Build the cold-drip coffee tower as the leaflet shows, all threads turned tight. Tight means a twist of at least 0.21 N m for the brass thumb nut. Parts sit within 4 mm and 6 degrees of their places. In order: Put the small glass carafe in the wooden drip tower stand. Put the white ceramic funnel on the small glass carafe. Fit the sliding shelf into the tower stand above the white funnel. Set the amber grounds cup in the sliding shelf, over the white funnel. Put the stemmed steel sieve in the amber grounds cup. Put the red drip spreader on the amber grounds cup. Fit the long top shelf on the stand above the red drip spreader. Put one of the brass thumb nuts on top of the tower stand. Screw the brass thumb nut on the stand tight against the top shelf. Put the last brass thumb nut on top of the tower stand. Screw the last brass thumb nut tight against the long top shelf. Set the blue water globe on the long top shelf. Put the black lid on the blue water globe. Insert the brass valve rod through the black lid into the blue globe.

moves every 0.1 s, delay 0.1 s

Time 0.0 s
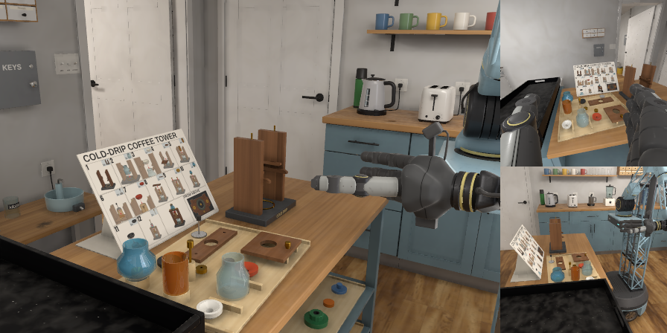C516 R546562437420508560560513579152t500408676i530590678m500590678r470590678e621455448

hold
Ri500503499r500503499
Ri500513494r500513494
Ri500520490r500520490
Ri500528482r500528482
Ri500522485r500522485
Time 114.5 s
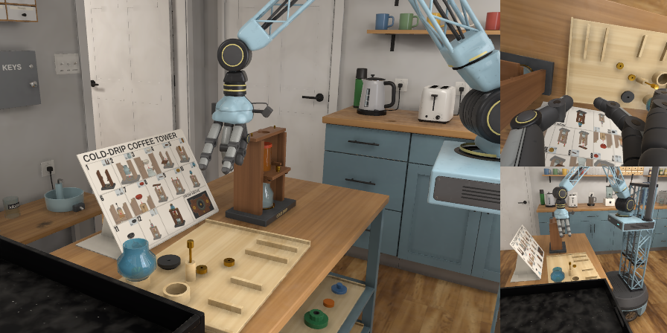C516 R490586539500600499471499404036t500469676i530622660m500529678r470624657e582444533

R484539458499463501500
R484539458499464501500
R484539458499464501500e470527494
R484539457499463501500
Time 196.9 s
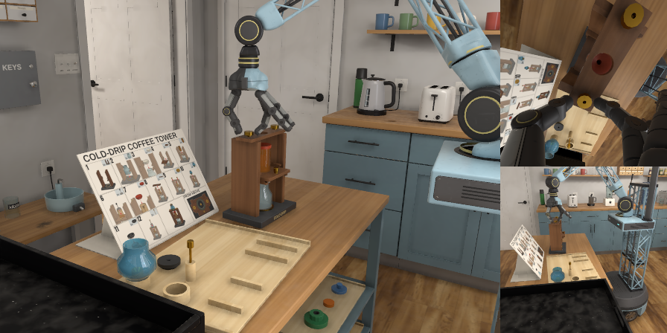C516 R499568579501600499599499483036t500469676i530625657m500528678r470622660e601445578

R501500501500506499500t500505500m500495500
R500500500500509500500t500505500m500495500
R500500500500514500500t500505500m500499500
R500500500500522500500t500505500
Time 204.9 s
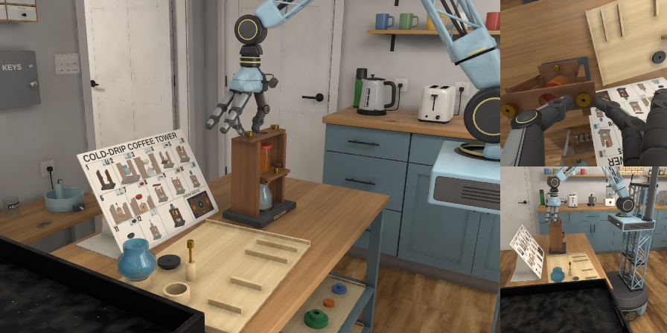C516 R499568579499600499435499424036t500470675i530622659m500529678r470624657e597439557

R500500500500454500500
R501500501500454500500
R501500500500454500500
R500500500500454500500
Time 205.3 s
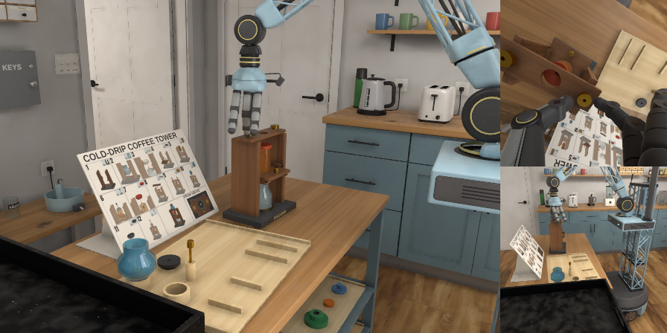C516 R499568579500600499498499400036t500470675i530622659m500529678r470624657e598440563

R500500500500453500500
R500501500500452500500
R501501500500453500500
R500501500500455500500
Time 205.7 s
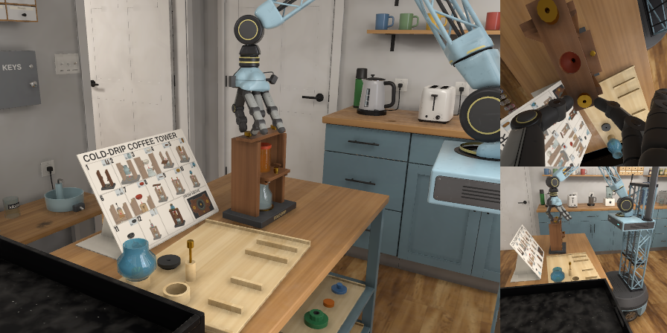C516 R499568579501600499563499422036t500470675i530622659m500529678r470624657e599442569

R500501500499459500500
R500501500499465500500
R500500500500474500500
R500500500500486500500e503504509
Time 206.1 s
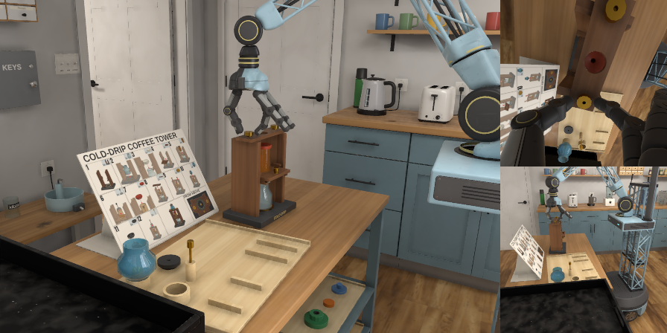C516 R499568579502600499596498472036t500470675i530622659m500529678r470624657e600444576

hold
hold
hold
hold
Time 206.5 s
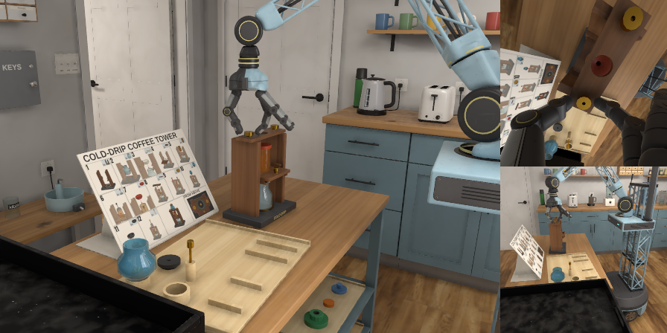C516 R500568579502600499599498484036t500470675i530622659m500529678r470624657e601445578

R500500499500502500500i500503497m500499500
R500500499500503500500t500503501m500495500e502501505
R500500499500504500500t500504501m500494500e502502507
R501500500500506500500i500503497m500494500e502502506
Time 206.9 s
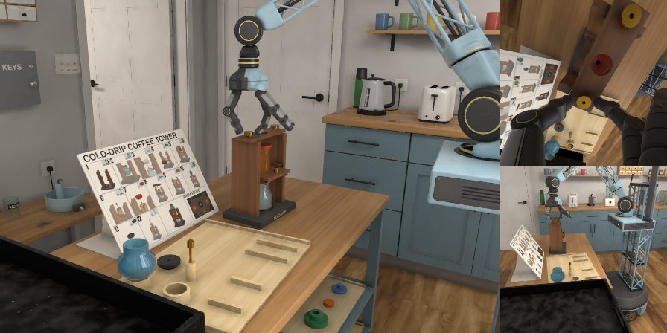C516 R499568579502600499598498482034t500470675i530622660m500527678r470624657e601445579

R501500500500510500500t500505500m500494500
R500499499500514500500t500506500m500499500
R499500500500522500500t500506500
R500500500500530500500t500502499m500496498e497494484
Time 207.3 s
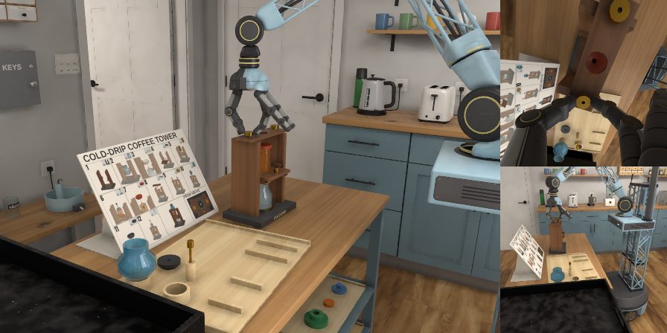C516 R500568579502600499595498468025t500475676i530621660m500523679r470624657e601445579

R500500500500539500500t500503498i500501499m500490497r500497502
R500500499500545500500i500498502r500494505
R500500500500547500500i500496503r500493506
R500500500500547500500i500496503m500492498r500492506
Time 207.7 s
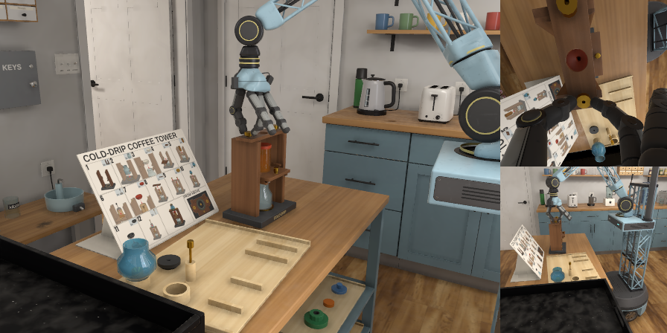C516 R500568579501600498571498430023t500476676i530620661m500522678r470622659e600443572

R500500500500546500500r500492506
R499499500500546500500i500495504
R499499500500546499500i500495504r500494504
R499500501500546499500
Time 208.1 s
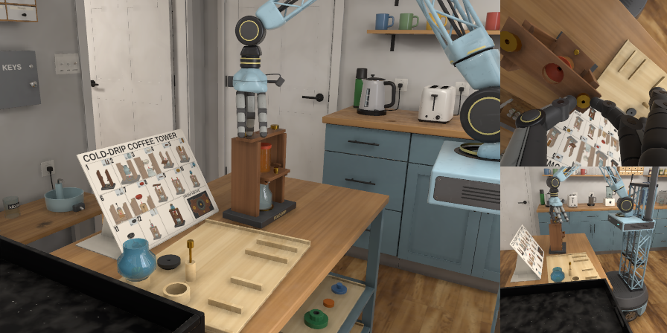C516 R500568579499600498502498400023t500475676i530615665m500521678r470613666e599441565

R500500501500546500500t500504499i500500499m500493498r500496503
R500500500500546500500r500496502
R500500501500546500500
R499500501500547500500
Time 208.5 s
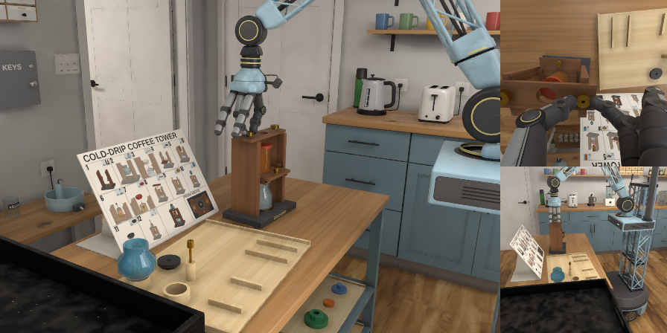C516 R499568579499600499438498421023t500475676i530610669m500521678r470608670e597439559

R500500501500547500500
R500500501500546500500
R500500500500546500500
R500500500500546499500
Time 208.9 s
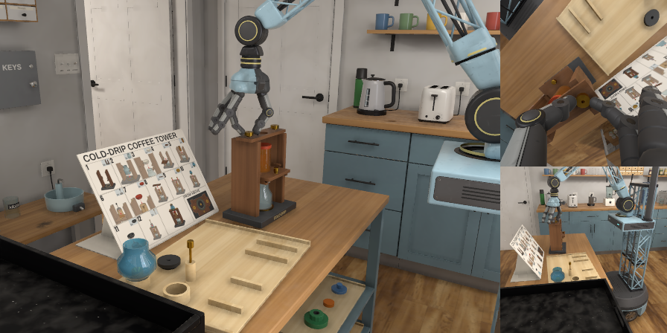C516 R499568579498600500402498478022t500475676i530608670m500521678r470606671e596439553

R500500501500546499500
R500500501500546500500
R500500500501546500500
R500500500500546500500
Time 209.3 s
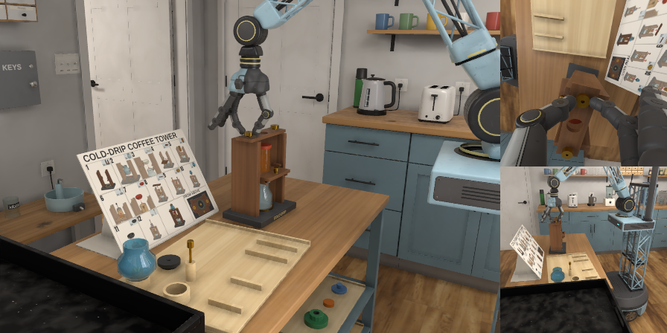C516 R499568579499600501411499545022t500475676i530608670m500520678r470606671e594438547

R500500500500546500500
R500500500500547500500
R500500500500547500500
R500500500500546500500
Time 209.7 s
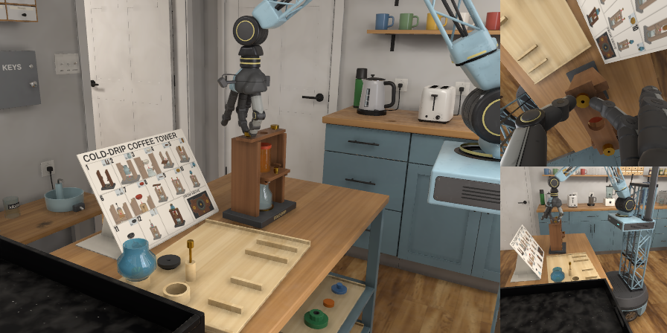C516 R500568579500600501459499591022t500475676i530608670m500520678r470606671e592439542

R500500500500546500500
R499500500500546499500
R499500500500546499500
R500500500500546500500
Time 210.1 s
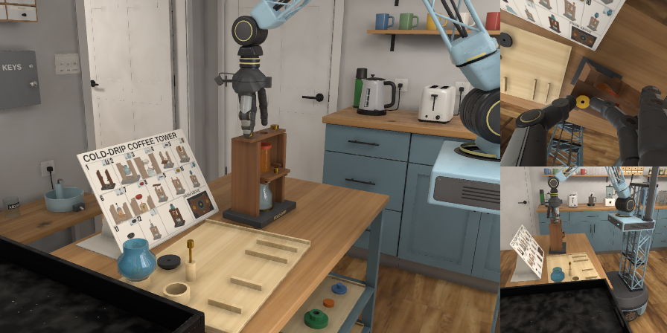C516 R500568579501600501526499597022t500475676i530608670m500521678r470606671e589440536

R500500500501546500500
R500500500500546500500
R499501500500547500500
R500500500500547500500
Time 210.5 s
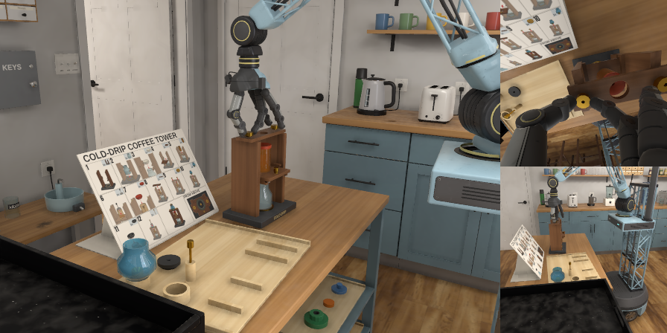C516 R500568579501600500581499559022t500475676i530608670m500521678r470606671e587441531

R500500500500548499500
R500501500500545499500
R499501501500540500500
R500500500500534500500
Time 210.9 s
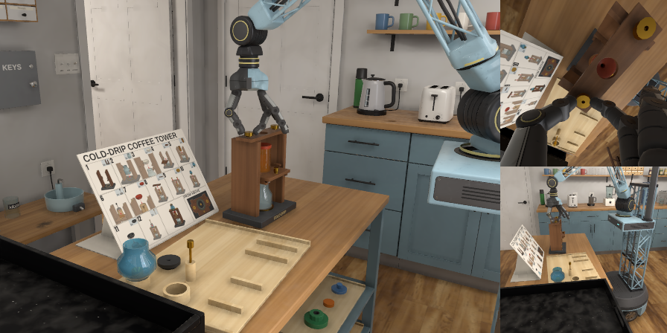C516 R500568579502600499600498494022t500476676i530608670m500521679r470606671e584443525

R500500500500529500500e492506485
R500501500500520500500
R499500500500509500500
R500500501
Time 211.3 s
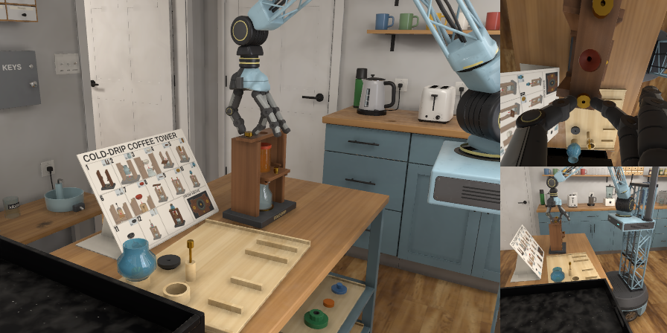C516 R500568579501600499590499456022t500476676i530608670m500522679r470606671e581445519

R500501501500500500500
hold
Ri500505496
R500500501500499500500t500501500i500503498m500496499e497502496
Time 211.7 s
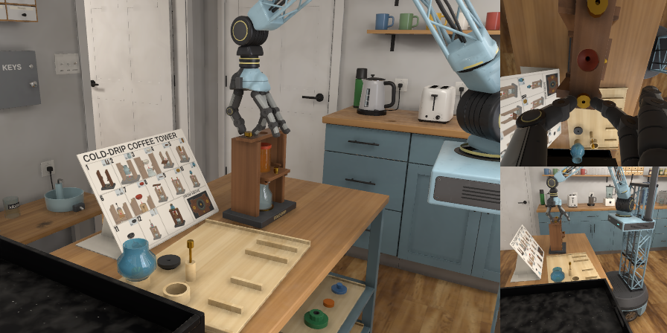C516 R500568579501600499587499451022t500476676i530608670m500522679r470606671e581445519

R500500500500498500500t500499500i500501500m500500501e496503493
R499501500500495500500m500501500e495504492
R500500501500492500500t500499500e497503495
R500500500500484500500t500499500i500499500m500501499
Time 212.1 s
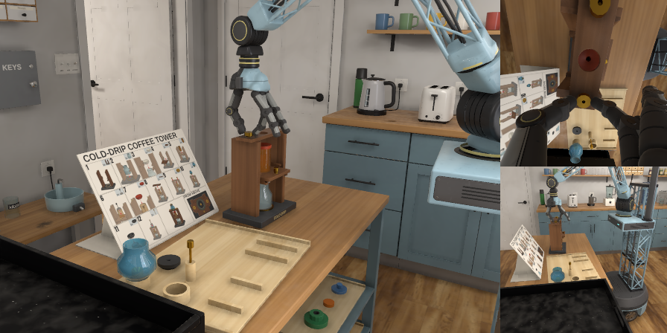C516 R500568579501600499589499455024t500475676i530608670m500523679r470606671e580446517

R500499500500474500500t500498500i500501500m500501500
R500499501500464500500t500494500i500503499m500506500r500502499e509492518
R500498501500457500500i500509494m500506499r500510493
R500498501500453500500t500496500i500512491m500504499r500513491
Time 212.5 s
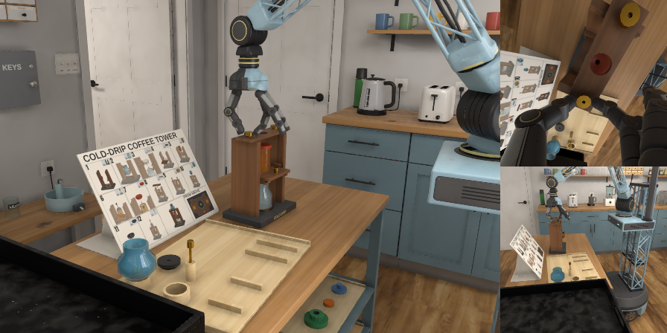C516 R499568579502600499599498489028t500473676i530609669m500525679r470606670e582444520

R500499499500452501500i500511491r500513491
R500499499500452501500i500509493r500509493
R501500501500452500500r500507495
R500500501500453500500i500504496
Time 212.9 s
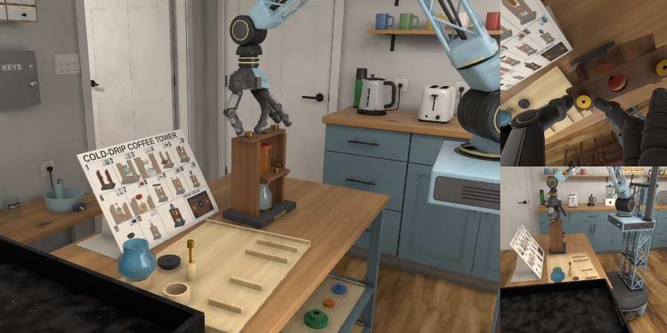C516 R499568579501600500583499555036t500470676i530620661m500529678r470620661e585442527

R500500500500454500500
R501499499500454501500r500501499
R500500500500454501500i500501499
R500500500500454500500
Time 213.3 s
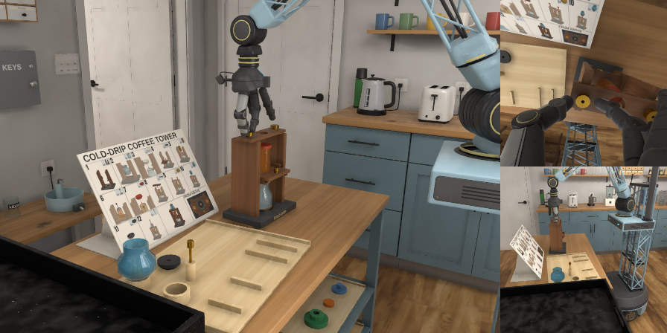C516 R499568579501600502529498596036t500470676i530624657m500529678r470624657e588440533

R500500500500454500500
R500500500500454500500
R501500500500454500500
R500500500500454500500
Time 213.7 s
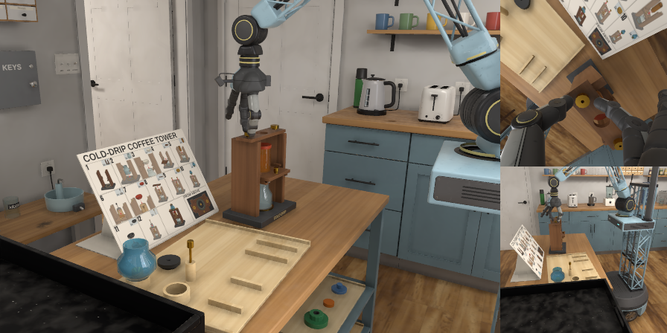C516 R499568579500600502462498592036t500470676i530624657m500529678r470625657e591439539

R500499500500454500500
R500499500500454500500
R500500500499455500500
R500500500499456500500
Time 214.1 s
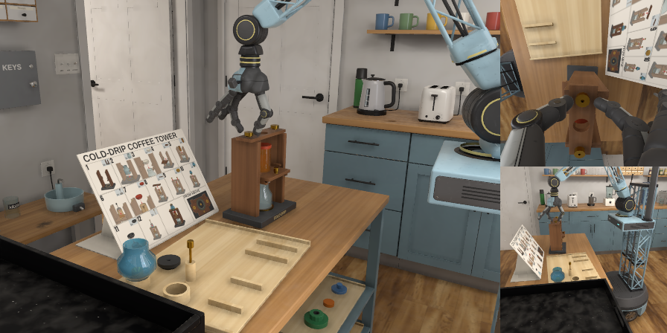C516 R499568579499600502416498555036t500470676i530624657m500529678r470625657e593438544

R500500501500456500500
R500499500500456501500
R500500500500455500500
R501500500500455500500
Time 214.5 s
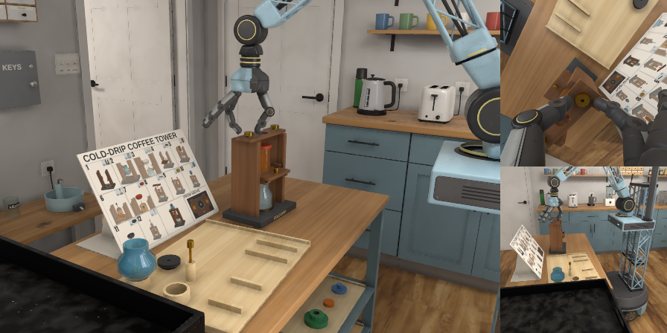C516 R499568579498600500401498484036t500470676i530624657m500529678r470625657e595438550

R500500500500454500500
R500499499500454500500
R500500500500454500500
R500501500500454500500
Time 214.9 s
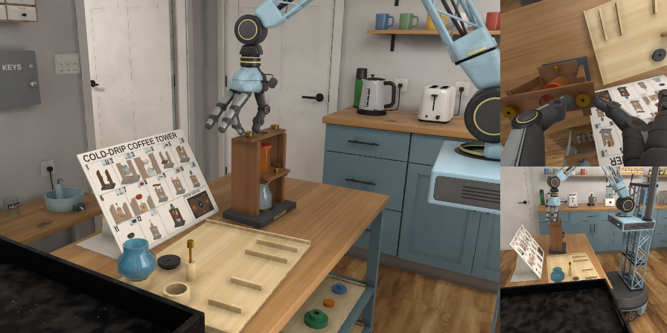C516 R499568579499600500433499426036t500470676i530624657m500529678r470625657e597439556

R501500500499454500500
R501500500500454500500
R501500500500454500500
R500500500500454500500
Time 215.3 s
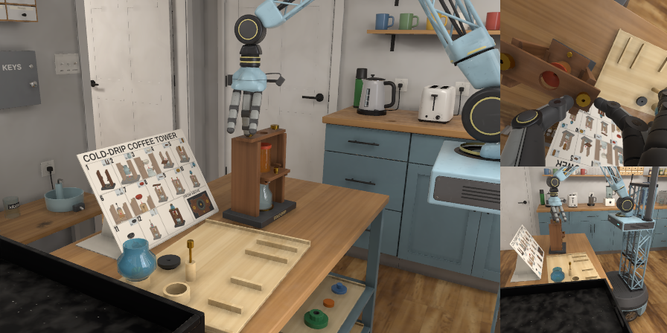C516 R499568579499600499495499400036t500470676i530624657m500529678r470625657e598440562

R500500501500454500500
R500501501500454500500
R500501500500454500500
R500500500500454500500
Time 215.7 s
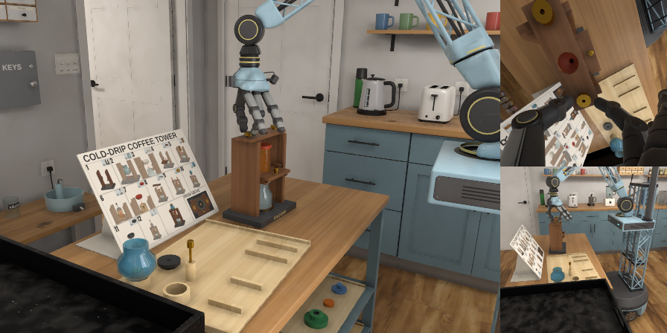C516 R500568579501600499559499419036t500470676i530624657m500529678r470625657e599442569

R500500500500456500500
R500501500500462500500
R500501500500471500500
R501500500499484500500
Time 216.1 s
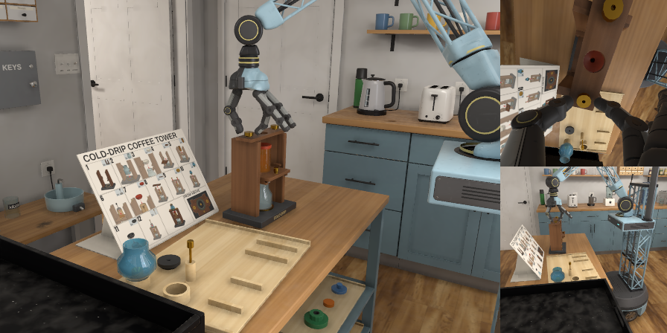C516 R499568579502600500595498470036t500470676i530624657m500529678r470625657e600444575

hold
R500500500500500500500
hold
Rt500502500m500498500
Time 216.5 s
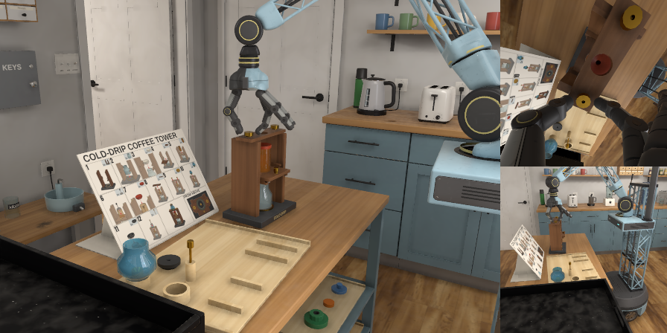C516 R500568579502600499599498484036t500470676i530624657m500529678r470625657e601444577

R500500501500501500500t500505500m500495500e501502505
R500500501500503500500e502503508
R500501501500505500500t500505500m500495500e502503508
R500500500500506500500t500505500m500495500e502502505
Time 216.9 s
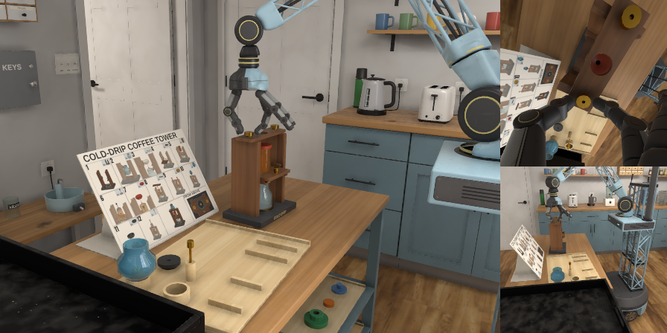C516 R500568579502600499598498482029t500473676i530624657m500525678r470625657e601445579

R500500500500509500500t500505500m500495500
R500499500500513500500t500505500m500501500
R500500499500522500500t500502499i500499501m500496498r500498501
R500500499500531500500t500503498i500494505m500493497r500493506e497494485
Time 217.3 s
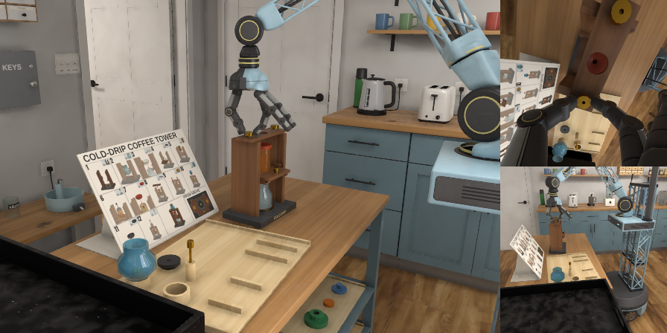C516 R500568579502600499595498469023t500477676i530624657m500523679r470625657e601445579

R500500500500539500500i500493506m500493498r500493506
R500500500500545500500t500504499i500492506m500493499r500493506
R500500500500547500500i500492506r500492506
R500500500500547500500i500492506r500492506
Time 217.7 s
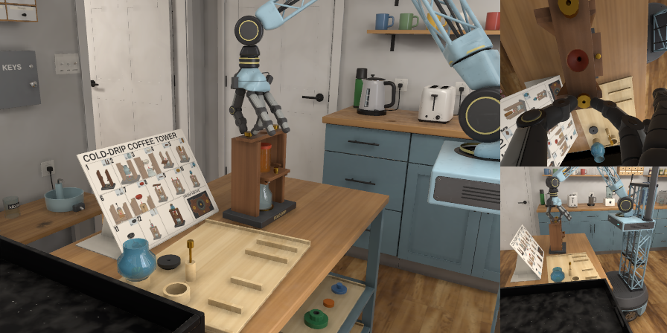C516 R500568579501600499572498430022t500477675i530619661m500522678r470619662e600443573

R499500500500546500500t500503499i500493505r500492505
R499500500500546500500i500493505r500494504
R499500500500546500500
R499501501500546500500i500496502r500497502
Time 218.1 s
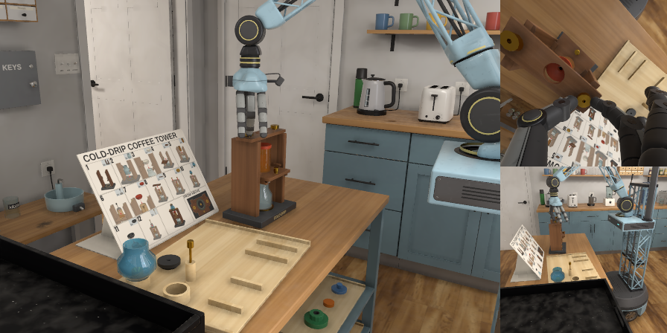C516 R499568579500600498511498401021t500477676i530610668m500522678r470610668e599441566

R499501501500546500500
R500500500500546500500
R499500500500546500500
R499501501500547499500
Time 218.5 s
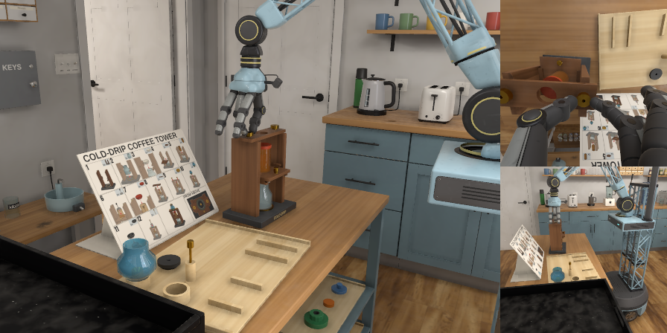C516 R499568579498600499439498421021t500477676i530605671m500521678r470606671e597439559

R499501501500547499500
R499501501500546500500
R500501501500546500500
R500501501500546500500
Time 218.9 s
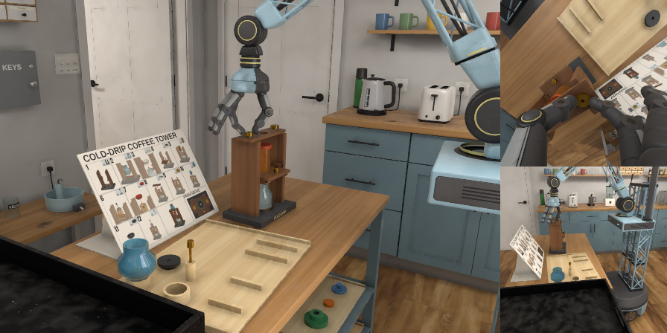C516 R499568579499600500403498478021t500476676i530605671m500520678r470606671e596439553

R499501501500546500500
R500500500501546500500
R500501500501546500500
R499501500500546500500
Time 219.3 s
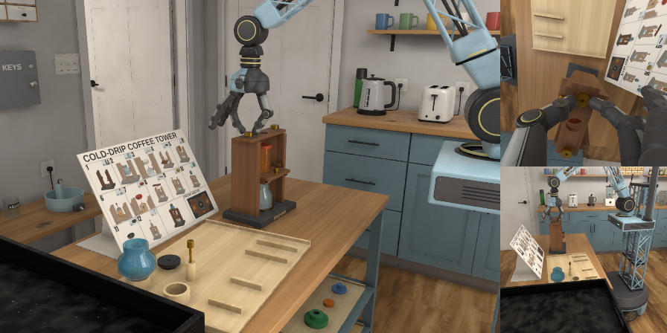C516 R499568579499600501410498544021t500476676i530605670m500520678r470606671e594438547

R499501501500546500500
R499501501500547500500
R499501501500547500500m500498499r500499500
R499501501500546500500
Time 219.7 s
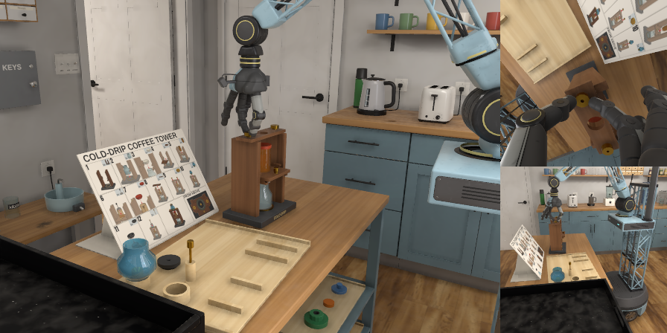C516 R499568579500600502458498591021t500475676i530605670m500519678r470606671e592439542

R499501500500546500500
R500501500500546500500
R500501501500546499500
R500501501500546499500t500505499m500497499
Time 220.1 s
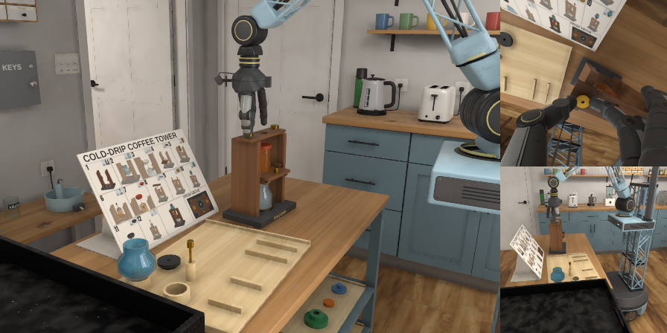C516 R499568579500600501525499597020t500476676i530605670m500520678r470605671e589439536

R500501501500546500500
R500501501500546500500
R501502501500547499500m500496499
R500502500500547499500
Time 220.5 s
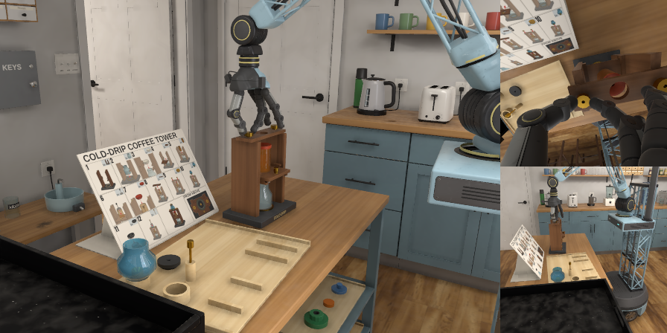C516 R499568579501600500580499560020t500477676i530605670m500520678r470605671e587441531

R501501500500548499500
R501501500500545500500m500495499
R500502500500541500500
R500502500500536499500e491506484
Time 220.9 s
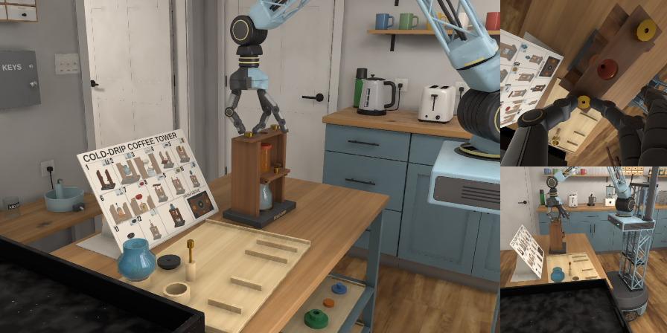C516 R500568579501600499600499495019t500478676i530605670m500521678r470605671e584443525

R499502500500531499500
R499502499500520499500e492506485
R500502500500509500500
Rm500494498
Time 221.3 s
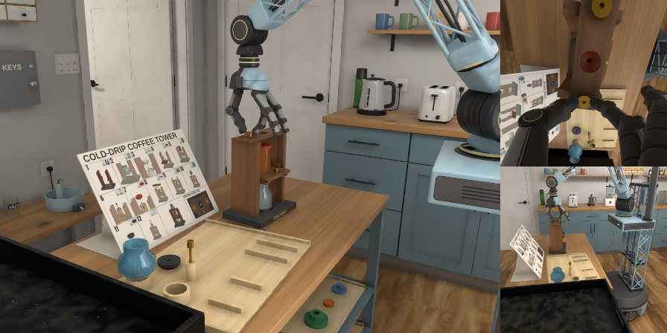C516 R500568579501600499588498453019t500479675i530605670m500521678r470605671e581445519

hold
R500500500500500500500
hold
hold
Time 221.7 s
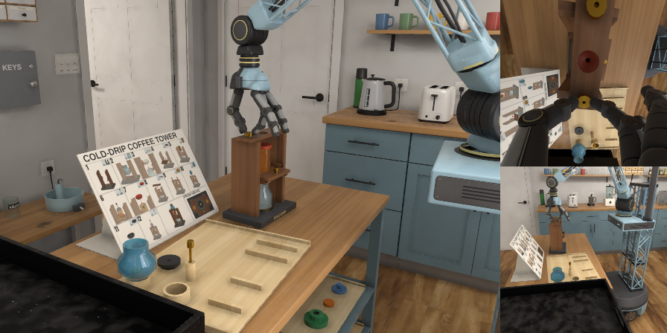C516 R500568579501600499587498450019t500479675i530605670m500521678r470605671e581445518

Rm500494498
hold
R500500500500500500500
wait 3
R499501500500498500500m500496499
R499502499500496500500t500501500m500499500e496503494
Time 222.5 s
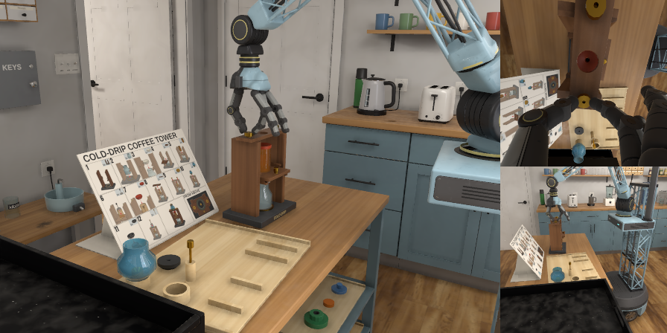C516 R500568579501600499587498450018t500479675i530605670m500520677r470605671e581445518

R499502499500493500500t500499500m500501500e494505491
R499502499500489500500
R500501500500480500500t500498500m500501500
R500500501500470500500t500498500m500501500
